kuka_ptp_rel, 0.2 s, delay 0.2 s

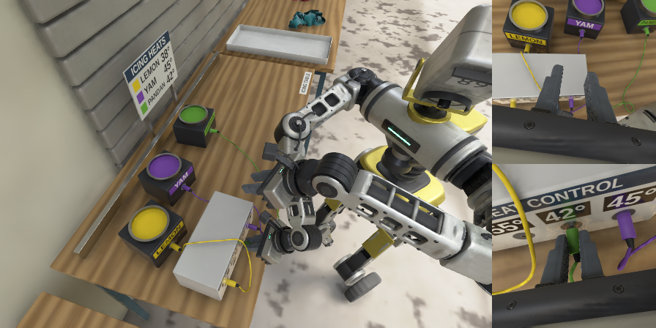R joints 88 -8 -113 63 -119 93 124, 550 -25 868, 46 -52 -72, -75 -66 0, 14. L joints 112 25 -92 83 -68 52 -3, 540 -38 1158, 35 -66 -66, -88 -48 0, 27. Torso joints 382. Base. Camera 725 274 1662, -30 -56 -77, -88 48 0

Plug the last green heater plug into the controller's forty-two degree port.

R: PTP_REL {A1 0.07, A2 0.39, A3 -0.06, A4 -0.01, A5 -0.07, A6 -0.28, A7 -0.29}
R: GRIP(0.5)
L: PTP_REL {A1 0.02, A2 0.02, A3 0.00, A4 0.05, A5 -0.01, A6 -0.01, A7 0.03}
